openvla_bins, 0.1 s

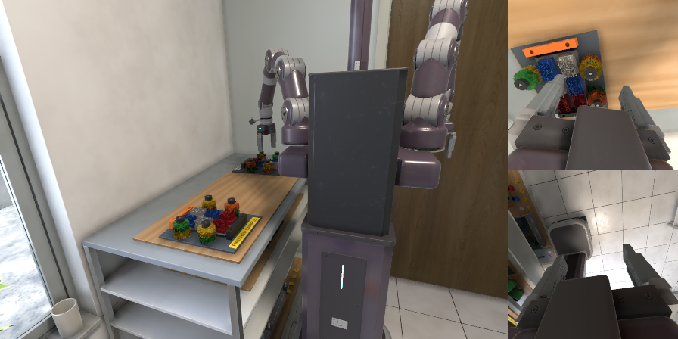R 690 -61 1036, 5 95 31, 92 7 -38, 94. L 68 -118 1410, 5 95 32, -68 27 -68, 94. Base. Camera 494, -5 -95 -31

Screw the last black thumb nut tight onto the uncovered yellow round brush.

128 128 128 128 128 128 255 129 123 118 128 128 128 255 128 128 128
